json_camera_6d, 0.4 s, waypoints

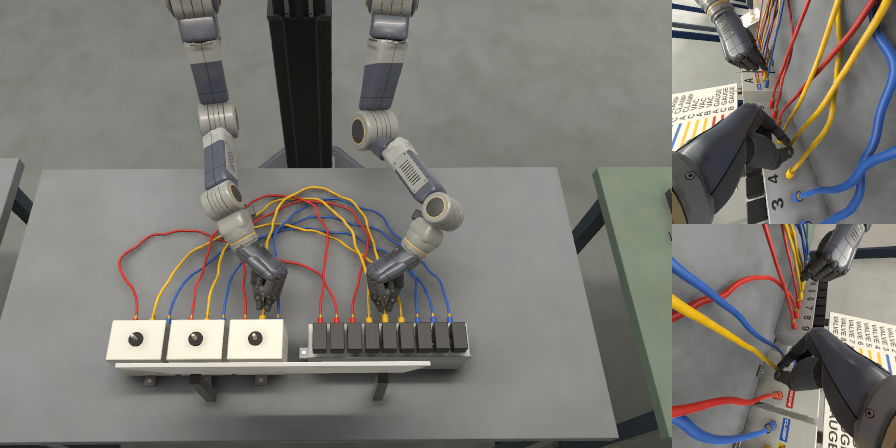R -151 171 1209, -16 96 23, 97 19 -15, 0, tips 14 38 125, 16 54 126, 6 45 63, -10 43 56, -22 42 51. L 102 173 1208, 1 96 30, 100 -3 6, 0, tips 15 -38 124, 16 -55 126, 6 -46 63, -10 -43 56, -22 -42 51. Base. Camera 1202, 0 -47 -88
{"right": {"position": [-0.151, 0.171, 1.209], "rotation": [0.188, -0.197, 0.962, 0.969, 0.195, -0.149], "gripper": 0.000, "thumb": [0.014, 0.038, 0.125], "index": [0.016, 0.054, 0.126], "middle": [0.006, 0.045, 0.063], "ring": [-0.010, 0.043, 0.056], "little": [-0.022, 0.042, 0.051]}, "left": {"position": [0.102, 0.173, 1.208], "rotation": [-0.070, -0.294, 0.953, 0.997, -0.032, 0.063], "gripper": 0.000, "thumb": [0.015, -0.038, 0.124], "index": [0.016, -0.055, 0.126], "middle": [0.006, -0.046, 0.063], "ring": [-0.010, -0.043, 0.056], "little": [-0.022, -0.042, 0.051]}, "base": [0.000, 0.000, 0.000]}

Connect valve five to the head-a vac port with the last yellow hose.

{"right": {"position": [-0.153, 0.179, 1.203], "rotation": [0.187, -0.194, 0.963, 0.970, 0.194, -0.149], "gripper": 0.000, "thumb": [0.018, 0.067, 0.113], "index": [0.022, 0.025, 0.113], "middle": [0.006, 0.045, 0.063], "ring": [-0.010, 0.044, 0.055], "little": [-0.021, 0.042, 0.051]}, "left": {"position": [0.103, 0.181, 1.203], "rotation": [-0.070, -0.291, 0.954, 0.997, -0.032, 0.063], "gripper": 0.000, "thumb": [0.018, -0.063, 0.113], "index": [0.021, -0.030, 0.114], "middle": [0.006, -0.046, 0.063], "ring": [-0.010, -0.043, 0.056], "little": [-0.021, -0.041, 0.051]}, "base": [0.000, 0.000, 0.000]}
